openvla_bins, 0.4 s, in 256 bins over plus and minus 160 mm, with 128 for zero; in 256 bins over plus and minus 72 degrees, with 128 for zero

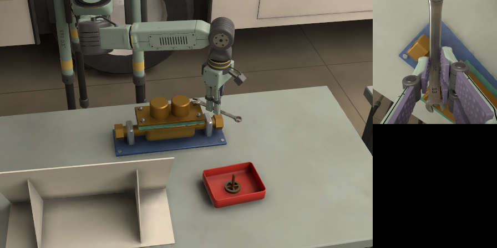R 87 -55 1613, -3 76 65, -56 52 -64, 13. Base. Camera 1130, 3 -76 -65

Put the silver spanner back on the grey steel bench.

159 122 120 128 138 136 0 128 128 128
